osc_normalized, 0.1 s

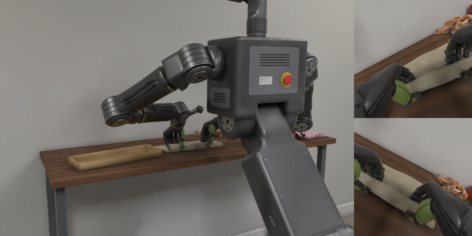R 434 -74 22, 7 25 -97, 100 1 8, 27, tips 15 24 124, 21 66 125, 4 66 124, -12 64 122, -27 64 109. L 438 61 18, 7 -24 -97, -100 -2 -7, 26, tips 14 -28 124, 21 -72 125, 3 -66 127, -13 -66 122, -28 -65 109. Base. Camera -835 729 376, 88 -45 -16, -46 -89 0

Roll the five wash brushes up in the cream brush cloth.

[0.000, 0.000, 0.000, 0.000, 0.000, 0.000, 0.76, 0.000, 0.000, 0.000, 0.000, 0.000, 0.000, 0.000, 0.000, 0.000, 0.000, 0.000, 0.000, 0.000, 0.000, 0.000, 0.000, 0.000, 0.000, 0.000, 0.000, 0.000, 0.76, 0.000, 0.000, 0.000, 0.000, 0.000, 0.000, 0.000, 0.000, 0.000, 0.000, 0.000, 0.000, 0.000, 0.000, 0.000, 0.000, 0.000, 0.000]
